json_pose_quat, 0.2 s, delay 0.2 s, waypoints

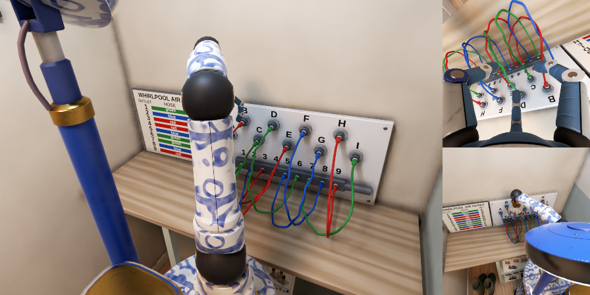R 449 187 1240, 20 -8 -98, 82 56 12, 67, tips 0 -41 144, 36 21 143, -36 21 144. Base. Camera -290 -242 1655, 73 46 -50, 49 -87 -7
{"arm": {"position": [0.449, 0.187, 1.240], "rotation": [0.107, 0.467, 0.878, 0.012], "gripper": 0.067, "thumb": [0.000, -0.041, 0.144], "index": [0.036, 0.021, 0.143], "middle": [-0.036, 0.021, 0.144]}, "base": [0.000, 0.000, 0.000]}

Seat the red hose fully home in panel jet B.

{"done": true}
